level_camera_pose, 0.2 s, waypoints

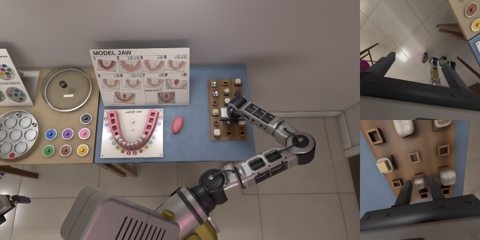R 218 1167 387, 0 100 0, 100 0 1, 38. L -591 948 -10, 0 100 0, 79 0 61, 110. Base. Camera 1207, -1 95 32, 100 1 0
R554792347500600500600500501038 L352737248500600500579500561110 B500500500

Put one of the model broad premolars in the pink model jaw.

R554784347500600500600500501000 L352737247 B499500500
